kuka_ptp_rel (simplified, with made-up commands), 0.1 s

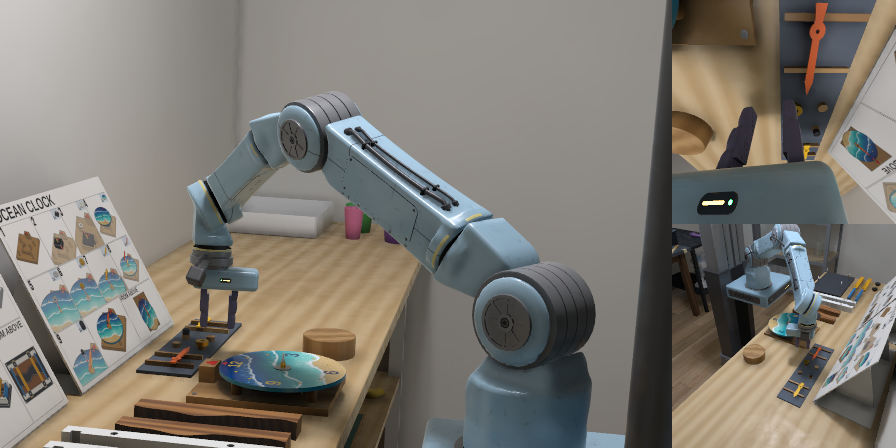R joints 33 58 -14 66 -2 70 8, 564 -409 69, 2 6 -100, 98 22 3, 32. Torso joints 506. Base. Camera 118 1311 534, 14 -98 -17, -99 -15 5

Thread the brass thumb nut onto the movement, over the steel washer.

PTP_REL {A1 0.27, A2 1.74, A3 0.38, A4 -3.85, A5 -2.10, A6 1.95, A7 -3.36}
GRIP(31.6)
